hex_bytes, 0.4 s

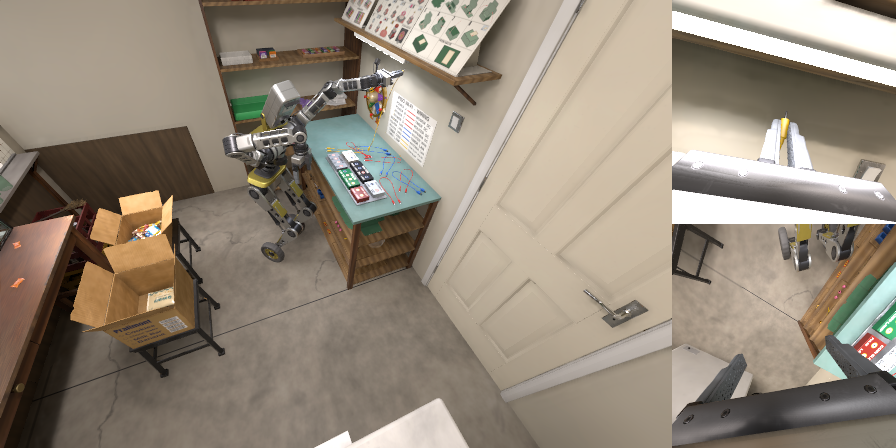R -144 772 1042, 0 100 0, 40 0 92, 110. L 364 481 1585, 91 -13 38, 38 0 -92, 11. Base. Camera 1882, 2 73 68, 100 -2 0

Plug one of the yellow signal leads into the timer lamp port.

800800800800800800000800800800800800800FFC800800800
